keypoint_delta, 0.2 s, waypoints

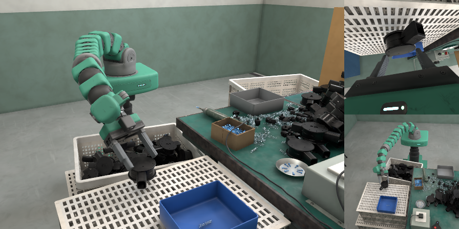R -82 416 667, 56 63 -53, 68 1 73, 74. Camera 473, 0 40 92, 100 0 0

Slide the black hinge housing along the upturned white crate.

R474514493510502511494501499
